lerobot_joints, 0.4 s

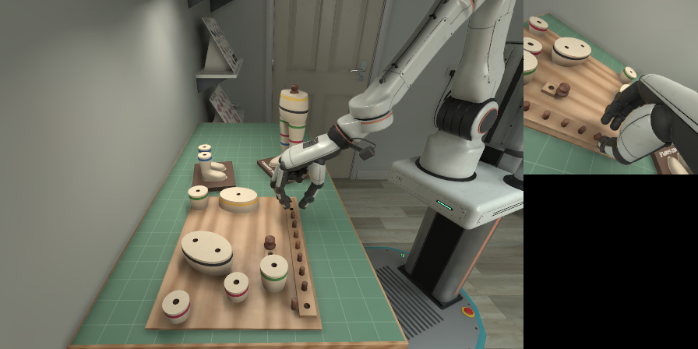R joints -3 9 130 -82 26 96, 595 -37 72, 6 -3 -100, 85 -52 7, 21, tips 22 46 177, 34 88 178, 9 88 178, -14 57 94, -31 56 85. Torso joints 531. Base. Camera 911 464 492, -34 -79 -50, -92 39 1
{"j1.pos": -3.1, "j2.pos": 8.8, "j3.pos": 129.7, "j4.pos": -82.2, "j5.pos": 25.8, "j6.pos": 95.8, "grip.pos": 15, "thumb_x.pos": 21.7, "thumb_y.pos": 45.9, "thumb_z.pos": 176.6, "index_x.pos": 33.7, "index_y.pos": 88.0, "index_z.pos": 177.7, "middle_x.pos": 9.0, "middle_y.pos": 88.4, "middle_z.pos": 177.6, "ring_x.pos": -14.0, "ring_y.pos": 56.8, "ring_z.pos": 93.8, "little_x.pos": -30.5, "little_y.pos": 55.6, "little_z.pos": 84.8, "t1.pos": 530.5, "forward.pos": 0.0, "left.pos": 0.0, "turn_left.pos": 0.0}

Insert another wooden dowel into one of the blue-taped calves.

{"j1.pos": -3.3, "j2.pos": 13.3, "j3.pos": 130.2, "j4.pos": -94.6, "j5.pos": 25.1, "j6.pos": 109.6, "grip.pos": 1, "thumb_x.pos": 22.6, "thumb_y.pos": 61.3, "thumb_z.pos": 172.2, "index_x.pos": 32.8, "index_y.pos": 81.3, "index_z.pos": 176.2, "middle_x.pos": 8.5, "middle_y.pos": 81.2, "middle_z.pos": 175.0, "ring_x.pos": -14.0, "ring_y.pos": 57.3, "ring_z.pos": 88.3, "little_x.pos": -29.5, "little_y.pos": 55.6, "little_z.pos": 79.9, "t1.pos": 530.6, "forward.pos": 0.0, "left.pos": 0.1, "turn_left.pos": 0.0}
